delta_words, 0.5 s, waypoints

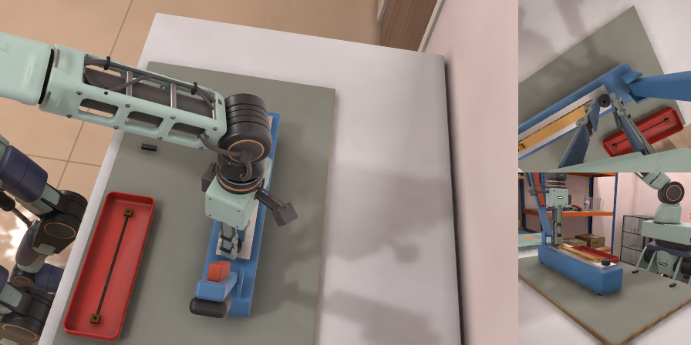R 22 858 467, 0 100 0, -40 0 -92, 24. Base. Camera 988, 6 82 57, 100 -7 0

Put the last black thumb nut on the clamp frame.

R down 3 cw 51 close 8 B500500500
